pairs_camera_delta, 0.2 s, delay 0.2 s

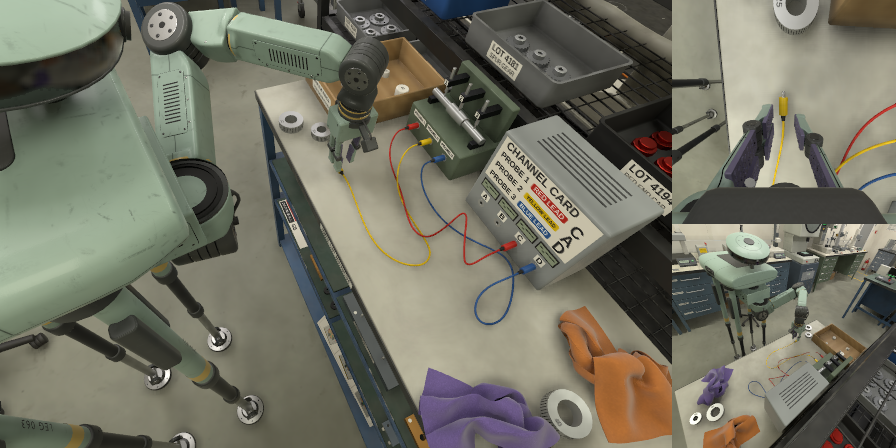R 17 -152 812, -12 45 89, 89 -35 30, 27. Base. Camera 651, 6 -55 -84

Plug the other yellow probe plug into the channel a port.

position x=-2 y=+13 z=+17 rotation rx=+0.0 ry=+0.1 rz=+0.1 | base forward=+0 left=+0 turn_left=+0.0
